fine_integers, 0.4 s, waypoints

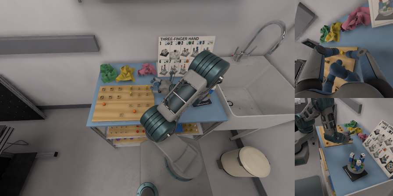R 544 95 79, 58 63 -52, -37 -36 -85, 0, tips 0 -33 158, 20 0 158, 0 -24 98, -20 0 157. Base. Head -2 57. Camera 10 161 731, 55 -2 -83, -3 -100 0
54385,9466,7854,-19872,8130,-4264,0,0,-3271,15765,2028,0,15757,0,-2356,9846,-2002,0,15732,0,0,0,-334,9873

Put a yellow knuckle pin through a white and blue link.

55905,13017,5454,-19369,8029,-4777,0,0,-3233,15793,2066,0,15775,0,-2340,9903,-2046,0,15799,9,-2,-3,-356,9854
